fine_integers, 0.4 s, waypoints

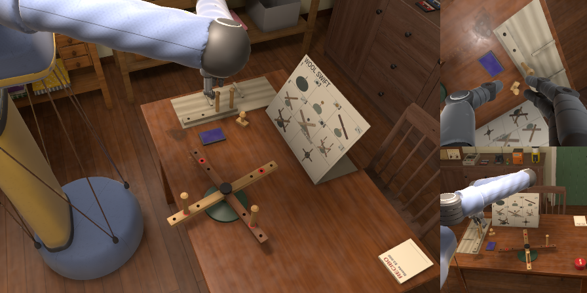R 676 -102 962, 15 4 -99, 55 83 12, 42, tips 0 -33 176, 15 32 178, -15 32 178. Base. Camera 339 -1143 1917, 21 61 -77, 95 -32 1
67574,-10197,96189,8736,28728,1211,4193,0,-3266,17614,1517,3177,17776,-1517,3178,17774,0,0,0

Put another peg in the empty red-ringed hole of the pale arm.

70149,-5640,92930,9128,30047,58,4203,0,-3274,17611,1517,3187,17770,-1517,3188,17768,0,-2,2
